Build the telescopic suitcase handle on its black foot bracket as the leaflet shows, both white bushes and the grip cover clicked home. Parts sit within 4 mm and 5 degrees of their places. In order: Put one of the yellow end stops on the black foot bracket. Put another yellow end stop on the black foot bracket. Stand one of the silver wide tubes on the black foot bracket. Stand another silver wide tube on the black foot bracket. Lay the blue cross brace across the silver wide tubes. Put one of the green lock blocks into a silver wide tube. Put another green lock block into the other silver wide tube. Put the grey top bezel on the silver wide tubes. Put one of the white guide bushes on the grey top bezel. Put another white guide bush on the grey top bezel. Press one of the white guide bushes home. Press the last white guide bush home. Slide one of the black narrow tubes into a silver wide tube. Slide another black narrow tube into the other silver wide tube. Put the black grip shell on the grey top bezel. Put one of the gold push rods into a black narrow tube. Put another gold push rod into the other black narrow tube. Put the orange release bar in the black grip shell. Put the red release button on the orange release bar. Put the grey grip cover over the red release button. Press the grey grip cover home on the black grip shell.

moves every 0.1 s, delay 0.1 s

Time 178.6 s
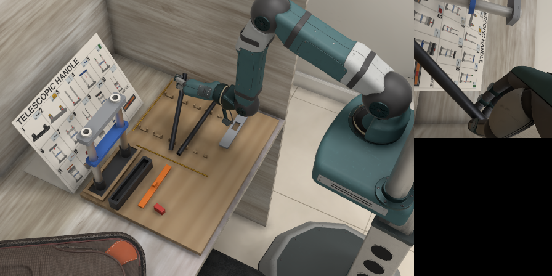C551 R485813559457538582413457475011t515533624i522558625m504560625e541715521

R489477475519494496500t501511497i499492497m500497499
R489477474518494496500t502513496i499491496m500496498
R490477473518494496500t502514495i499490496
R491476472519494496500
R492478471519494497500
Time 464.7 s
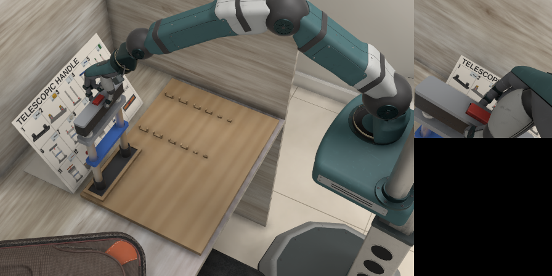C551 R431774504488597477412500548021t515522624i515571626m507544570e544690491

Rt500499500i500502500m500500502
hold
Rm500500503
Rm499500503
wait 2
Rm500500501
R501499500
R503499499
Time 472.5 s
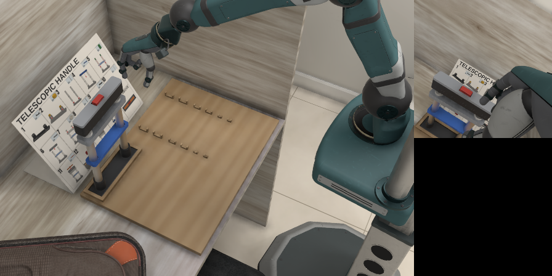C551 R458749500488597478412500547031t515515624i515579626m506543574e572667486

hold
R500500500
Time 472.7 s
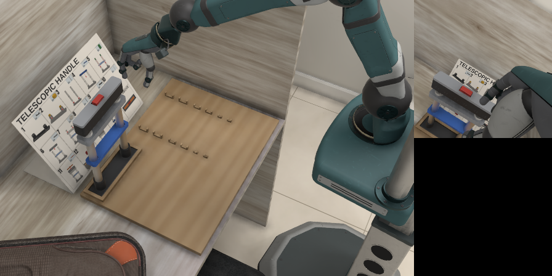C551 R458749500488597478412500547031t515515624i515579626m506543574e572667486

done
